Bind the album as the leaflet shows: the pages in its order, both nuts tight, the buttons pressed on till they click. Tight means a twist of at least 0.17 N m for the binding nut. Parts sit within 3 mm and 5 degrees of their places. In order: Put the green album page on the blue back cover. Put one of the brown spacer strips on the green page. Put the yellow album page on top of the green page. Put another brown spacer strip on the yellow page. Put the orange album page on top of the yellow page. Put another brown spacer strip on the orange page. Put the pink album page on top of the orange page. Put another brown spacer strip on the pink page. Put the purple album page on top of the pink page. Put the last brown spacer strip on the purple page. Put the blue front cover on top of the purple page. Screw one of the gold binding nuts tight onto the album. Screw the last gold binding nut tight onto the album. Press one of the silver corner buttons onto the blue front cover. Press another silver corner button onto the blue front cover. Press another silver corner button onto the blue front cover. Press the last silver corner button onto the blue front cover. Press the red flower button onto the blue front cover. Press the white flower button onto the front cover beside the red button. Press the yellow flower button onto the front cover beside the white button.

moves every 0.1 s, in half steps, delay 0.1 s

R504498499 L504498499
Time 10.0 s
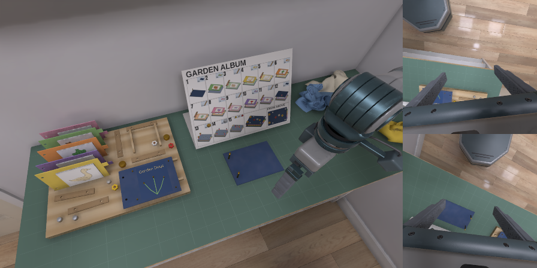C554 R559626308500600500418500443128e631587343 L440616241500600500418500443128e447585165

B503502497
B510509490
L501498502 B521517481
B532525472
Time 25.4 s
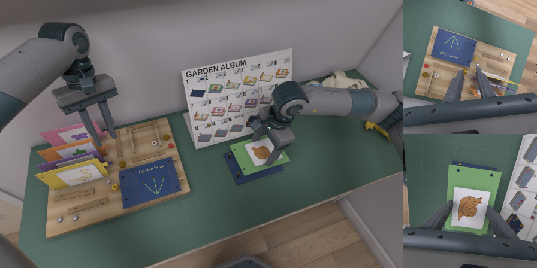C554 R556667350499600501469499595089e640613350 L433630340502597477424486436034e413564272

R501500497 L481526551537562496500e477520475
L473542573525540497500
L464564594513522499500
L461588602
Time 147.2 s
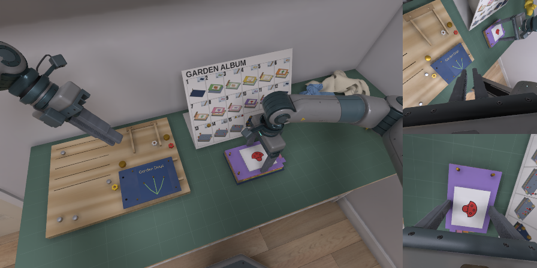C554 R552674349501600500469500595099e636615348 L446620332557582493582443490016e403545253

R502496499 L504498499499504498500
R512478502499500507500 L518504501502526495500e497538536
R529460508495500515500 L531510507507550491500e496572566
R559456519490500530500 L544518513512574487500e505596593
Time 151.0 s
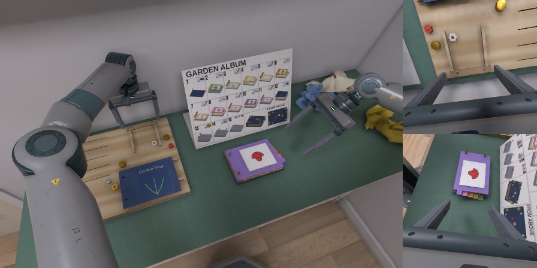C554 R587663360445582483470500595104e685610313 L442670387500600500405500470128e431591302

hold
hold
hold
L498512494500502500500
L497526493
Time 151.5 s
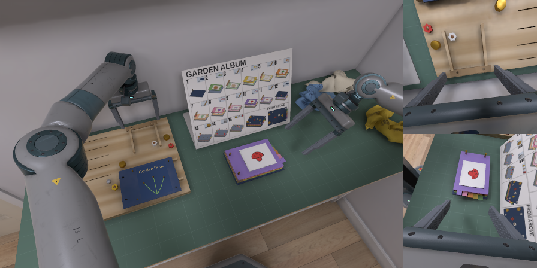C554 R586663360445582483470500595104e685610313 L442670387500600500405500470128e431591302

L497532493
L499526496
L500514496
hold
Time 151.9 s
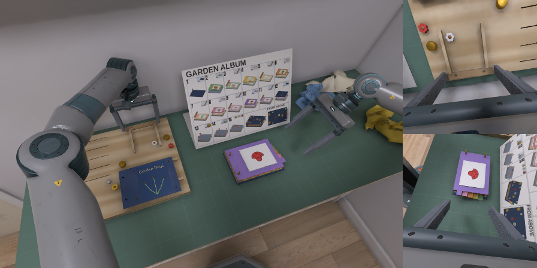C554 R586663360445582483470500595104e685610313 L442674387500600500404500470128e431593302

hold
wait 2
L499500498
hold
L499500498
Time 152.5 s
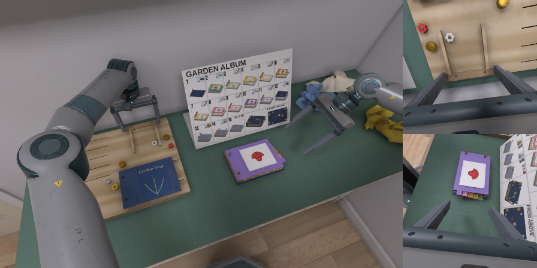C554 R586663360445582483470500595104e685610313 L442675386500600500404500470128e431594302

L499502496
L499504496
L499506496
L499506498
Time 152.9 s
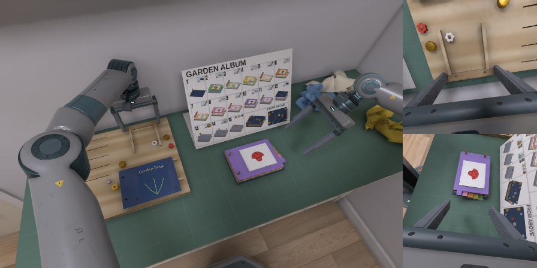C554 R587663360445582483470500595104e685610313 L442676386500600500404500470128e431594302

L499506498
hold
hold
hold
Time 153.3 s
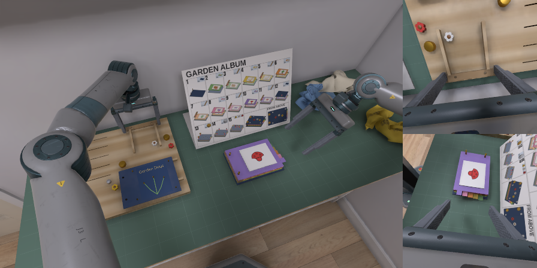C554 R586663360445582483470500595104e685610313 L442677386500600500404500470128e431595303

hold
L499498496500500500460
L499498496500500500460
L499498496500498500460
L500498496500500500490
L500498496500500500490
L499498498500500500490
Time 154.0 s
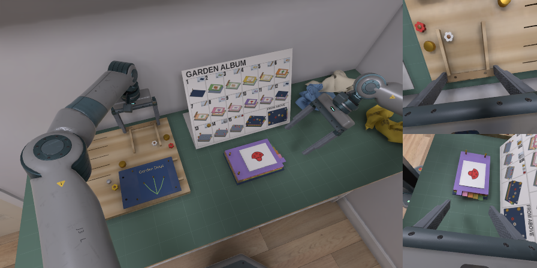C554 R586663360445582483470500595104e685610313 L442677386500600500405500470124e431595303

hold
hold
hold
hold
hold
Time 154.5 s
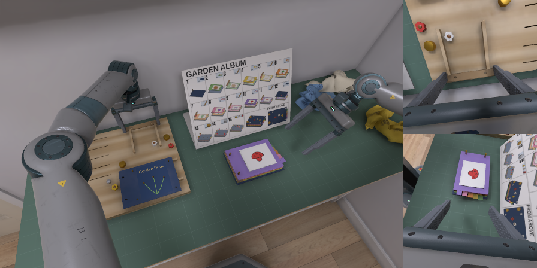C554 R586663360445582483470500595104e685610313 L442677387500600500405500470124e432595303

hold
Re496502506 L507474491500504500500e497480499
L520452481500512500500
L553448455500530500500
R500498496500500500500 L589462428499548498500
L614478409500562500500e463468472
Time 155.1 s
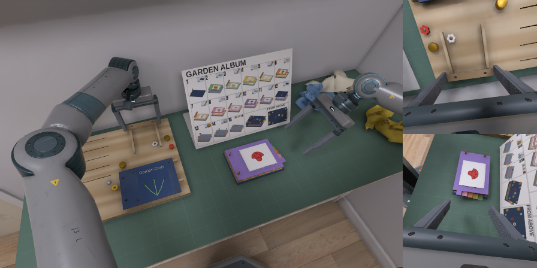C554 R586663361445582483470500595104e685610313 L445672385500600500403500476124e429591301

L628486401499570498500e475472480
R497498499 L635490396499574498500e487476488
L636492394497574497500e495480493
L637492391497576497500
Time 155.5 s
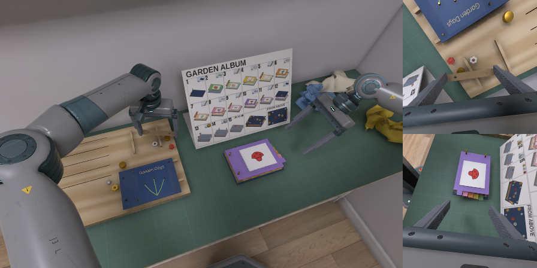C554 R587663360445582483470500595104e685610313 L464669370499600501401499512124e423585296

L638490393497576499500
L642490398499576498500
R499498498 L645490405499576498500e547490531
L653490424499576498500e572490545
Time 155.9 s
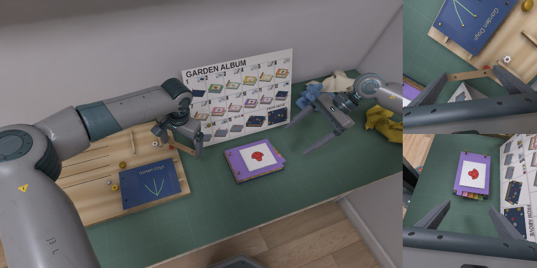C554 R586663360445582482470500595104e685610313 L487668353499600500415499552124e425582297

L661490444497574499500
L664492469497572499500
L663492488499568498500
L639500498499556498500
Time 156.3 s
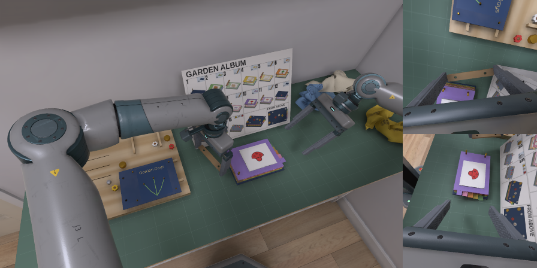C554 R586663360445582483470500595104e685610313 L512667343500600500444500583124e439581305

L604508501502540499500e592510536
L561510501502524499500e556508521
L528506500
hold
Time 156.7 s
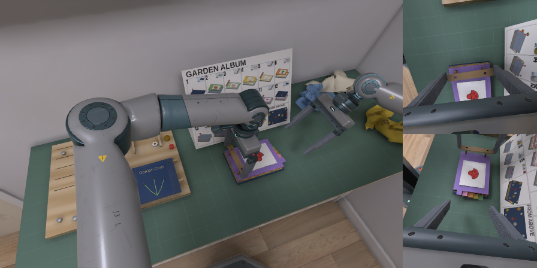C554 R587663360445582483470500595104e685610314 L532668343499600499468500595124e455582312

hold
hold
hold
L486500493
L474504489501502502500
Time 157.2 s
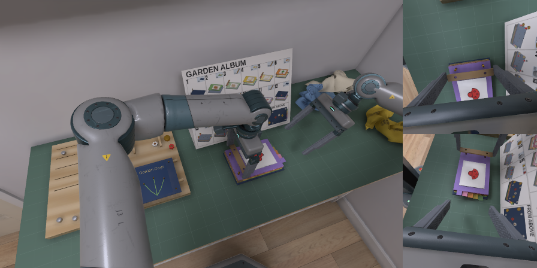C554 R586663360445582483470500595104e685610314 L533668343500600500470500595124e456583313

L472508490
L482510492
L491512495498500501500
L499512496
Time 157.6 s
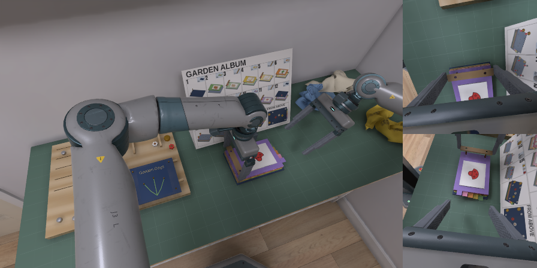C554 R586663360445582483470500595104e685610313 L530669342499600500470500596124e453583312

hold
hold
hold
hold
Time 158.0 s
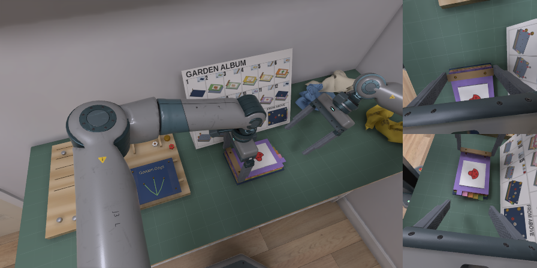C554 R586663360445582483470500595104e685610313 L530671342499600499470500595124e453584312

L499500498
L499504498
L499506498502500499500
L499506498
L499506498
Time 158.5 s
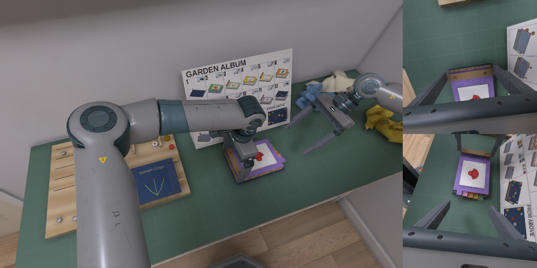C554 R586663360445582483470500595104e685610314 L530672342499600500470500595124e453585312

L499506498
L499506498
L499508498
L499498498500500500500
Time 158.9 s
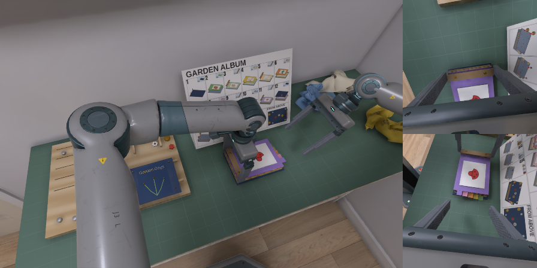C554 R586663360445582483470500595104e685610314 L530672342499600501470499595124e453585312

hold
hold
L499494496
hold
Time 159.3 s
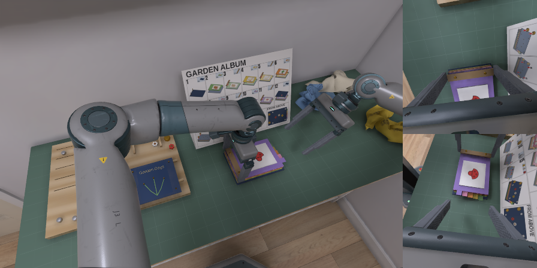C554 R586663360445582482470500595104e685610314 L530672342499600500470499595124e453585312

hold
hold
L499500498498500501500
hold
L500500496
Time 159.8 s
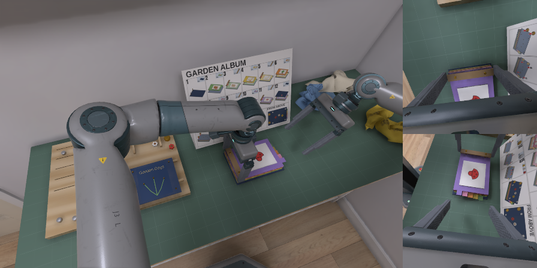C554 R586663360445582483470500595104e685610314 L530672342499600500470499595124e453585312

hold
L498498494
hold
L496498495
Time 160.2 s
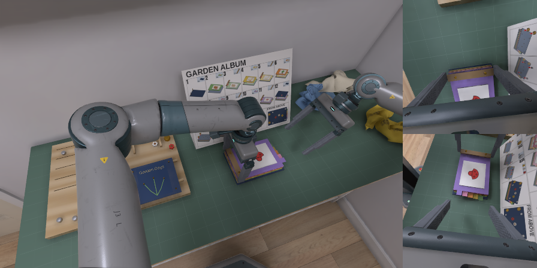C554 R586663360445582483470500595104e685610314 L530672342499600500470500595124e453585312

hold
L495498498
L496498500
hold
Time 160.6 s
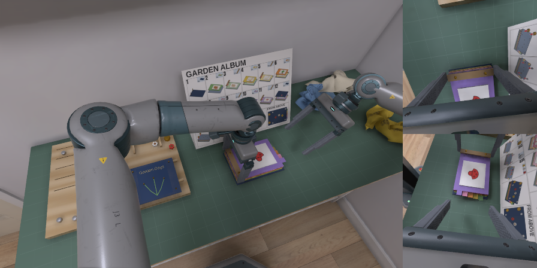C554 R586663360445582483470500595104e685610313 L530672342499600500470500595124e453585312

L498498501
L500500500
L502500499
hold
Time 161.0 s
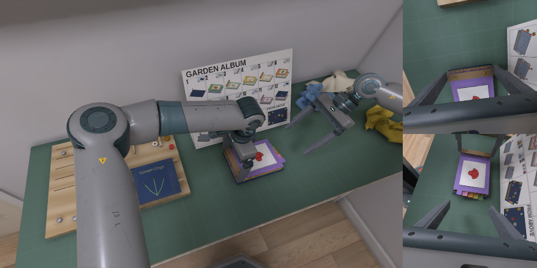C554 R586663360445582483470500595104e685610314 L529672342499600499470500595124e453585312

L503498497
L501500497
L499504496499500498500
L499506496
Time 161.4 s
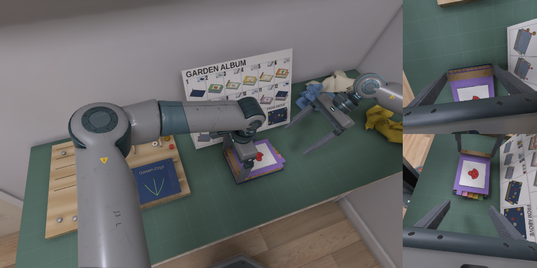C554 R586663360445582483470500595104e685610314 L530673342499600500470500595124e453586312

L499508496
L499506498
hold
hold
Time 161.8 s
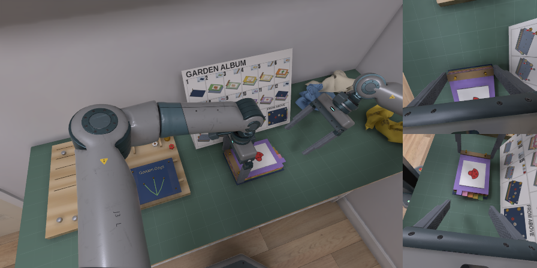C554 R586663360445582483470500595104e685610314 L530674342499600499470501595124e453587312

hold
L499498496500500500514
hold
L499496496
L497476497
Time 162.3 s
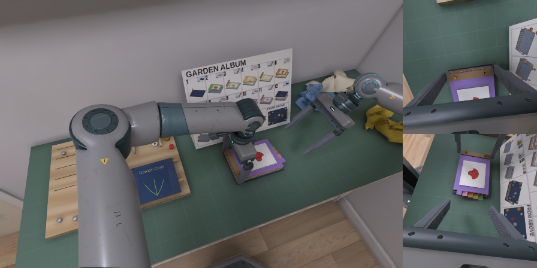C554 R586663360445582483470500595104e685610313 L530674342499600499470501595128e453587312

L493452499500498500500
L467446492500478500500
L428458481500452500500e437468471
L395474473500430500500e407474457
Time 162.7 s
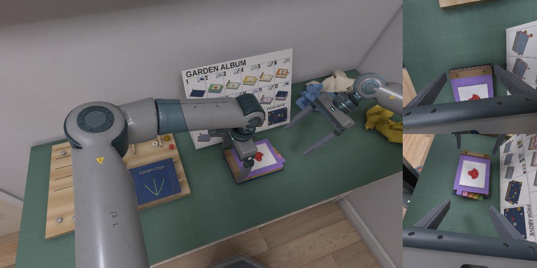C554 R587663360445582483470500595104e685610314 L528669342499600499468501595128e451584311

L375484468500418500464e395480447
L369488469500414500500e392484440
L368490467500414500500e393484433
L368492467500414500500
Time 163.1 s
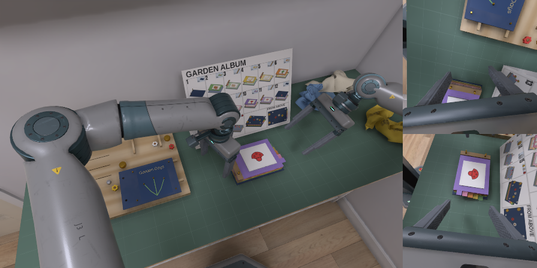C554 R586663360445582483470500595104e685610314 L510666338500600499432500573092e435579303

L368492467501414502500
L367492465501412502500
L368492467500412500500
L368490467500412500500e415494411
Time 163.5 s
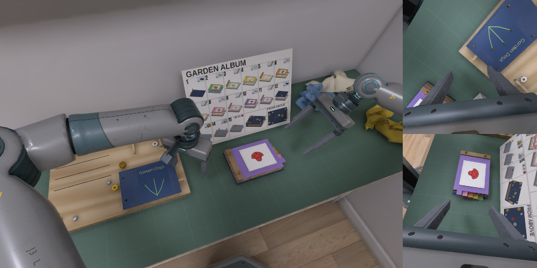C554 R586663360445582483470500595104e685610313 L489664333500600500405500532092e417578290

L370492466498414501500e420494409
L389498471498428501500e436496422
L415508476498444501500
L449510486500466500500
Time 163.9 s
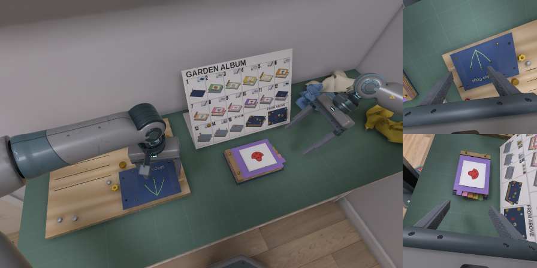C554 R586663360445582483470500595104e685610313 L468663328500600500401500484092e403577275

L474506493
hold
hold
hold
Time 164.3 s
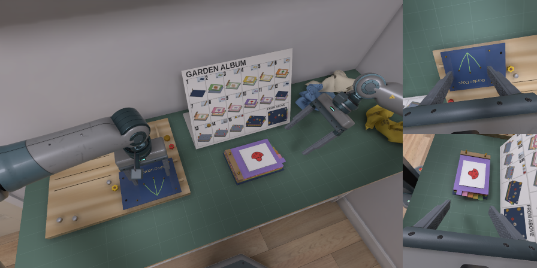C554 R586663360445582483470500595104e685610313 L461665326501600500405501469092e400578270

L501516497501500502494
L501532497
L501540497501502502500
L500536500
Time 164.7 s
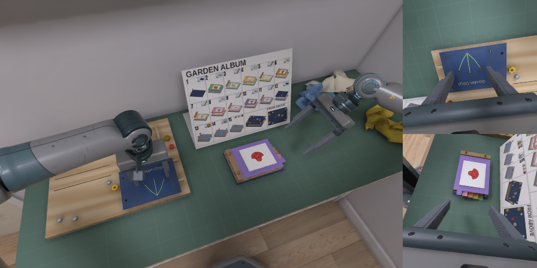C554 R586663360445582483470500595104e685610313 L461668326500600500405500469086e400579271

L499530498
L499524498
hold
L499508498
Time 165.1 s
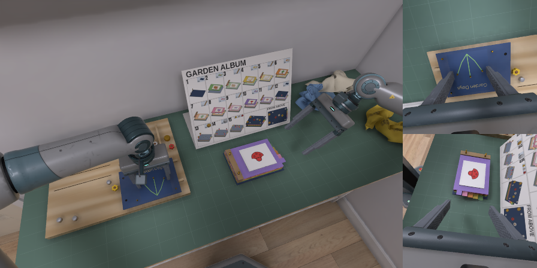C554 R586663360445582483470500595104e685610313 L462673326499600500405499470086e400582272

hold
hold
L499498498500500500469
hold
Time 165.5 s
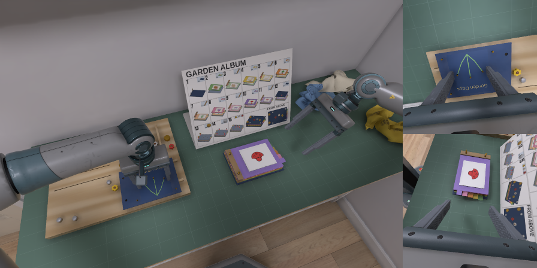C554 R586663360445582483470500595104e685610313 L462674326499600500405500470086e400583272

hold
hold
hold
hold
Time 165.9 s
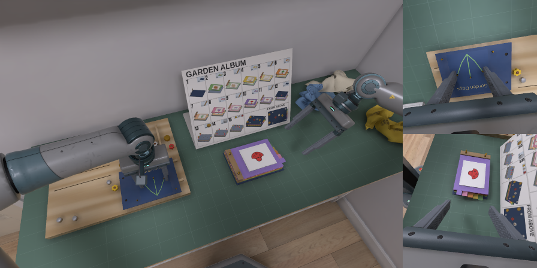C554 R586663360445582483470500595104e685610313 L462674326500600500405500470072e400583272

L509474501
L523454504
L567452516e543470549
L611468524e571474581
L645484534e599482607
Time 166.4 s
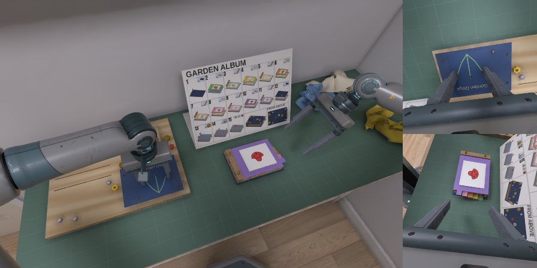C554 R586663360445582483470500595104e685610313 L465669327500600500405500470072e402580274

L659492537
L661494537
L660494535
L660494535e631500590
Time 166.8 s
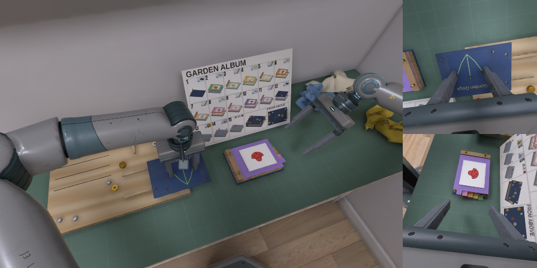C554 R587663361445582483470500595104e685610313 L490667334499600499405499470072e419577292

L661494537
L661496537
L661494537499500498500
L661494537e648514557
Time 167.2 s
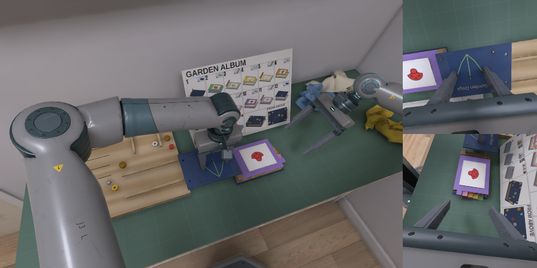C554 R586663360445582483470500595104e685610314 L516666340499600499405499470072e442577306

L661494537e655510548
L660494535
L653494533
L628502529
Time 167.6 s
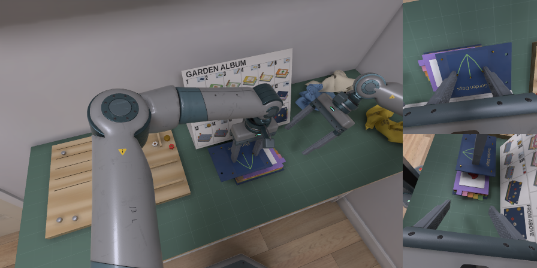C554 R586663360445582483470500595104e685610314 L542666346499600498405498470072e467579315

L592510521
L552510511
hold
hold
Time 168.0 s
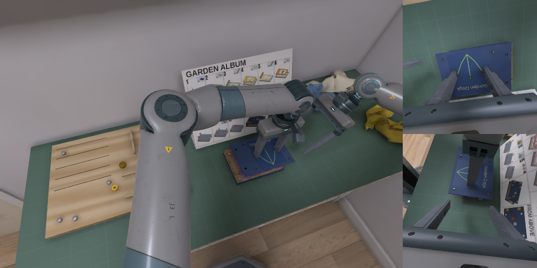C554 R587663360445582483470500595104e685610314 L561667351499600498405499470072e484583318

hold
hold
hold
L484500493
L470500489
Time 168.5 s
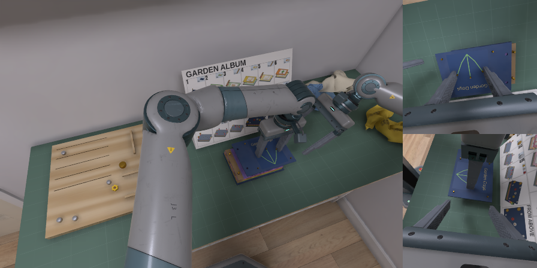C554 R586663360445582483470500595104e685610314 L561667351500600499405499470072e485583318

L460502486e460496497
L460502486e464494497
L472506490
L484508493
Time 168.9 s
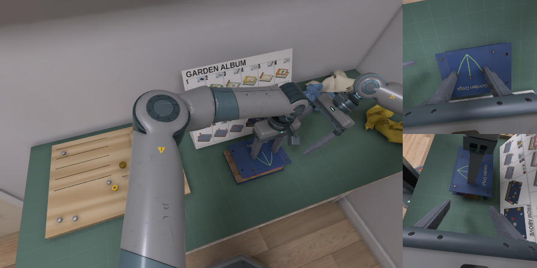C554 R586663360445582483470500595104e685610314 L556668349500600499405500470072e480582317

L495510498
L497510499
L499508498
hold
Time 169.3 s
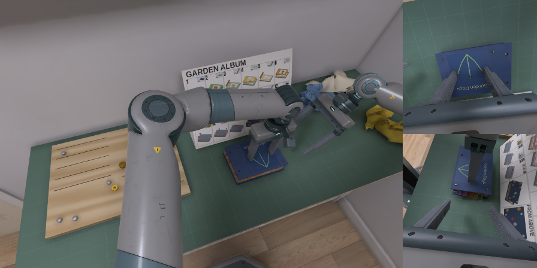C554 R587663360445582483470500595104e685610314 L555670349500600499405499470072e478583317

hold
hold
L499496496502500499500
L499498496
hold
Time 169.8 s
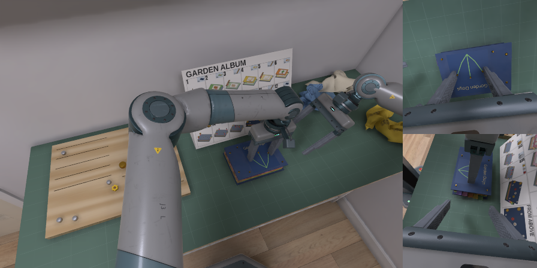C554 R586663360445582483470500595104e685610314 L555670349500600499405499470072e478583317

L499502496501500497500
L499504496
L499504498
L499504498
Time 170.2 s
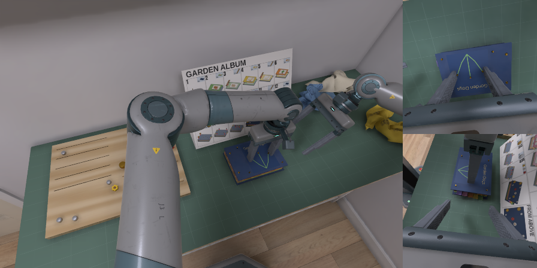C554 R586663360445582483470500595104e685610314 L555671349501600500405500470072e477584317

L499504498
L499504498
hold
hold
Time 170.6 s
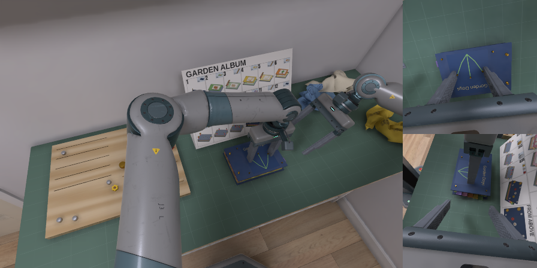C554 R586663360445582483470500595104e685610314 L555672349501600500405501470072e477584317

hold
L499498496500502500514
L499498496500502500511
hold
